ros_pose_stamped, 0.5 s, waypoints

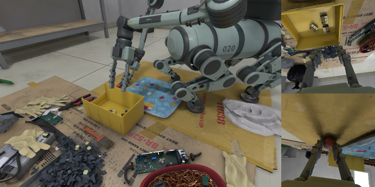R 514 -231 27, 57 51 -65, -66 75 0, 28. L 572 149 217, 27 31 -91, -76 65 0, 49. Camera 580 699 530, -16 -82 -55, -98 21 -3
right_pose: {position: {x: 0.5145, y: -0.2308, z: 0.0271}, orientation: {x: -0.321, y: 0.849, z: 0.149, w: 0.392}}
right_gripper: {position: 0.0282}
left_pose: {position: {x: 0.5720, y: 0.1494, z: 0.2171}, orientation: {x: -0.410, y: 0.888, z: 0.085, w: 0.189}}
left_gripper: {position: 0.0488}

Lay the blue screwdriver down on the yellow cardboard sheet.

right_pose: {position: {x: 0.5143, y: -0.2303, z: 0.0239}, orientation: {x: -0.321, y: 0.850, z: 0.149, w: 0.389}}
right_gripper: {position: 0.0550}
left_pose: {position: {x: 0.5688, y: 0.1473, z: 0.2347}, orientation: {x: -0.410, y: 0.887, z: 0.091, w: 0.189}}
